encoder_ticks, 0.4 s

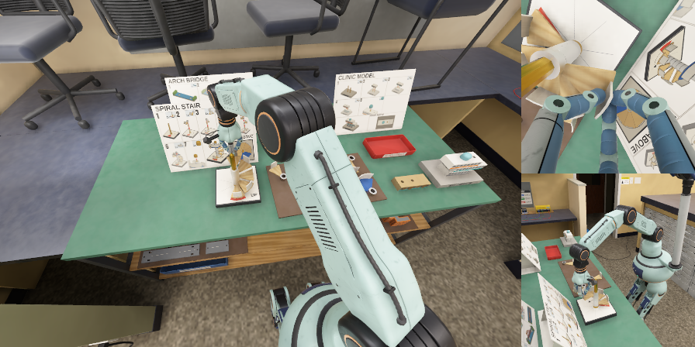R joints -23 47 62 -3 64 22, 578 247 151, -1 0 -100, 100 3 -1, 5, tips 0 -12 146, 8 6 146, -7 6 145. Torso joints 285. Base. Camera 44 201 726, 58 -8 -81, -13 -99 0
1791,2586,2755,2019,2782,2298,5,0,-12,146,8,6,146,-7,6,145,285,0,0,2048

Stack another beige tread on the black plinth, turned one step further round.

1837,2502,2825,2022,2792,2468,35,0,-26,146,22,13,147,-21,13,146,285,0,0,2048
